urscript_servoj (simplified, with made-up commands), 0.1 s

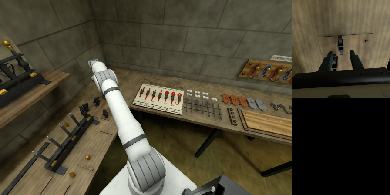R joints 18 65 44 0 71 45, 766 -226 139, 0 0 -100, -89 -45 0, 43. Torso joints 539. Base. Camera -21 89 774, 48 -53 -70, -74 -67 0
servoj([0.3095, 1.1290, 0.7707, -0.0028, 1.2386, 0.7938])
rq_move(155)
set_torso([0.539])
set_base([0.000, 0.000, 0.0000])

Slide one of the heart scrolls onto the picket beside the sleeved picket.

servoj([0.3100, 1.1384, 0.7796, -0.0050, 1.2149, 0.8022])
